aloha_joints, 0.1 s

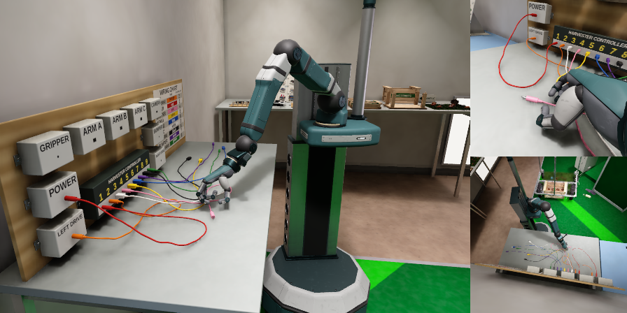R joints 54 50 104 -23 45, 465 -499 21, 53 -1 -85, 3 -100 4, 15, tips 17 26 107, 17 68 108, 6 43 74. Torso joints 635. Base. Camera 1405 -470 491, -95 4 -31, 5 100 -1
[0.942, 0.872, 1.814, -0.401, 0.779, 0.15, 0.017, 0.026, 0.107, 0.017, 0.068, 0.108, 0.006, 0.043, 0.074, 0.635, 0.000, 0.000, 0.000]

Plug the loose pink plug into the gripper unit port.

[0.943, 0.872, 1.810, -0.394, 0.782, 0.16, 0.017, 0.026, 0.107, 0.017, 0.068, 0.108, 0.006, 0.043, 0.074, 0.635, 0.000, 0.000, 0.000]
